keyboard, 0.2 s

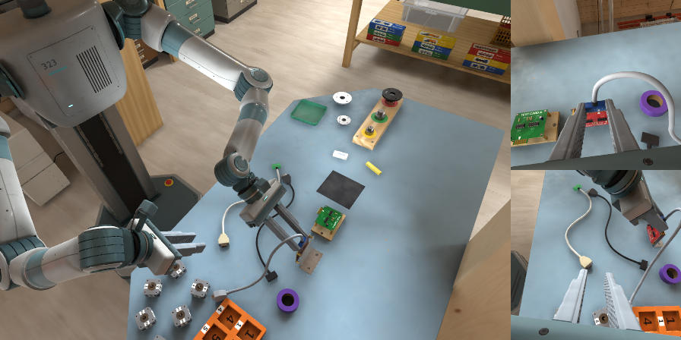R -186 725 371, 44 79 43, 71 0 -71, 28. L 73 791 405, 63 64 -44, -57 0 -82, 31. Camera 887, -4 77 63, 100 5 0

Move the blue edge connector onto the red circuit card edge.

L> f5 x30
